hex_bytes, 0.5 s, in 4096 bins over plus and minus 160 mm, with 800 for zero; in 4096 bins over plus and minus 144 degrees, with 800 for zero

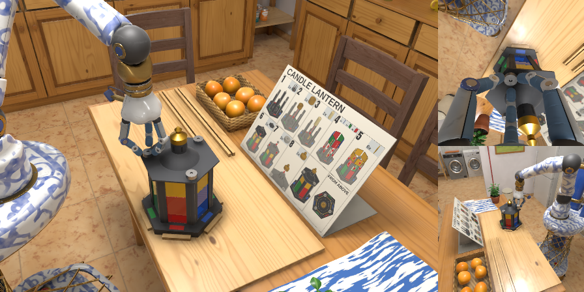R -154 550 701, 3 100 -1, 86 -3 52, 26, tips 0 -22 147, 18 10 146, -18 10 146. Base. Camera 763, 2 61 79, 100 -3 0

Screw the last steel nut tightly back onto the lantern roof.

8057F0879800800800E6A8008747CC7827B67BE8827AD7BE800800800
